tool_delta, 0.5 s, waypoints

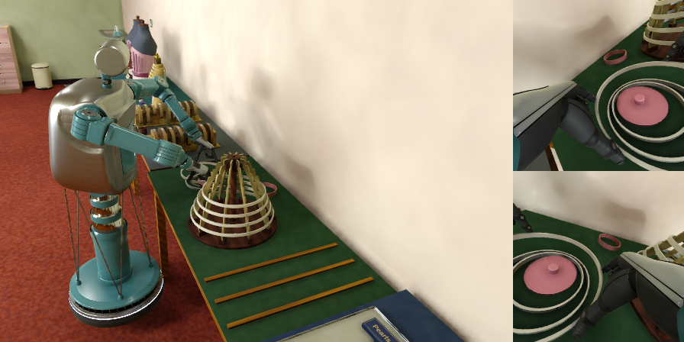R -235 889 1696, 0 94 34, 100 0 -1, 76, tips 15 -17 120, 15 106 124, 6 43 74. L -235 888 1913, 0 94 -34, -100 0 0, 73, tips 15 13 123, 16 -105 124, 6 -43 75. Base. Camera 950, 2 44 90, 100 -4 0

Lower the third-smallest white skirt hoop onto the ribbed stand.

R481518385500500499499t503499500i501495501m500501500 L592483425500500500485t503497501i501505501m500500500 B500500500
